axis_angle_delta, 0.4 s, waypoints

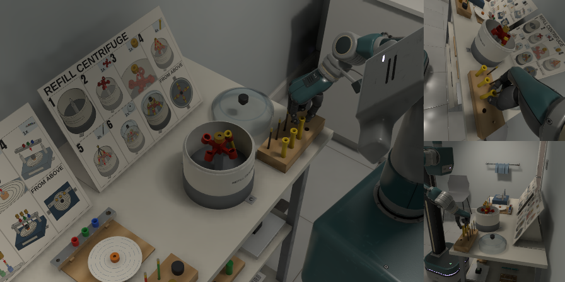R 492 -386 107, -1 0 -100, 49 87 0, 4, tips 15 33 125, 15 61 126, 6 44 70, -10 40 61, -21 39 56. Base. Camera -114 509 1169, 49 -47 -74, -68 -73 1

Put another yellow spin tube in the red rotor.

position: 0.2 0.5 8.4; rotation: 0.36 -0.33 0.88 0.2; gripper: 0.0; thumb: 0.0 0.8 -0.2; index: 0.1 -0.8 -0.2; middle: 0.0 0.0 -0.3; ring: -0.1 0.0 -0.2; little: 0.0 0.1 -0.2
base: 0.0 0.0 0.0
